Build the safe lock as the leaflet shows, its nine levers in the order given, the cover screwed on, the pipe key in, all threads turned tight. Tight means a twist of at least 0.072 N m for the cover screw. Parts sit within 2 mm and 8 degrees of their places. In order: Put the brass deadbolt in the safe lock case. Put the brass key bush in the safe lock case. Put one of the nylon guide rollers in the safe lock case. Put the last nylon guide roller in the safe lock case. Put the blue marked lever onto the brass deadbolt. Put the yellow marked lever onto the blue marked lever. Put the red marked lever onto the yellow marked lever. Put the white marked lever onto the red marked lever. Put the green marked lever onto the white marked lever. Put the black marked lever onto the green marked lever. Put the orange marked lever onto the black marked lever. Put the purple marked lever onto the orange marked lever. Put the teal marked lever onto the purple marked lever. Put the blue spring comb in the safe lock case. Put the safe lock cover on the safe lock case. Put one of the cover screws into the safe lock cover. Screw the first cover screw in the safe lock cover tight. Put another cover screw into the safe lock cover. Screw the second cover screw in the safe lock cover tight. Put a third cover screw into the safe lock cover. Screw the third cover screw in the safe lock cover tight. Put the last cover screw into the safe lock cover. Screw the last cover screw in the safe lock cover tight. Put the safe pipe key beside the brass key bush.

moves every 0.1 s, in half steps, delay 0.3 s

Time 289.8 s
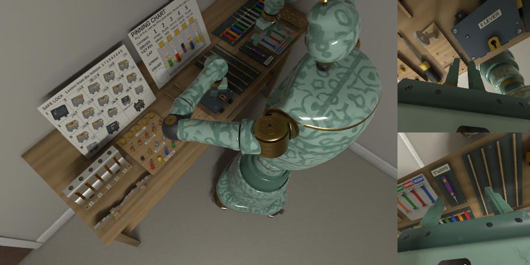C563 R584726489500600500425500434083e654660502 L521744415500600500599500513019e487695352

L444506511500444500500
L461516509500454500500
L479520505501470503500
L492510502501488503500
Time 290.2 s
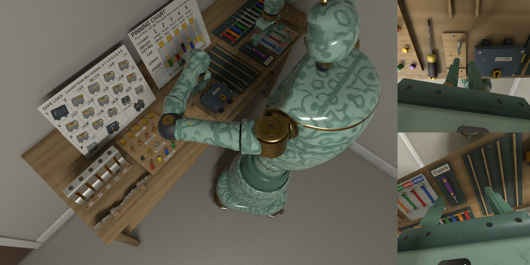C563 R584726489500600500425500434083e654661502 L505742419501600500578499563019e485689349

L500502500
L501500498500500500500
L501500498
L500508500
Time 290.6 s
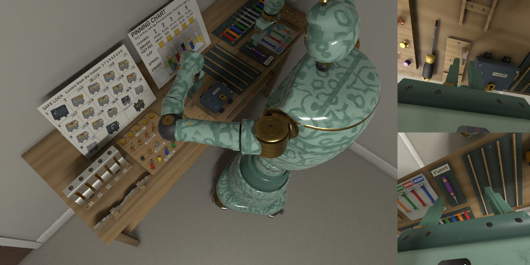C563 R584726489500600500425500434083e654661502 L501745420500600500565500576019e485690349

L500522500
L501532498
L501530498
L502524501
L502514501
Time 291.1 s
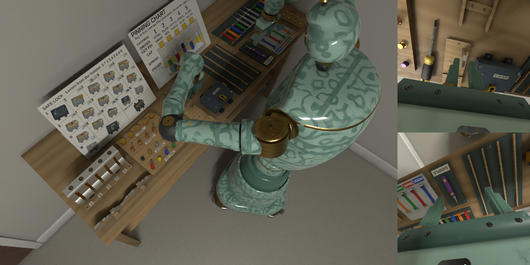C563 R584726489500600500425500434083e654661502 L501748420500600500565500576019e485691349

L501508498
hold
hold
L500498500
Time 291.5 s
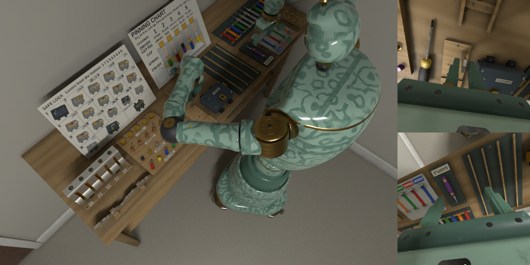C563 R584726489500600500425500434083e654661502 L501753420500600500565500576019e486694349

hold
hold
L500498500500500500482
hold
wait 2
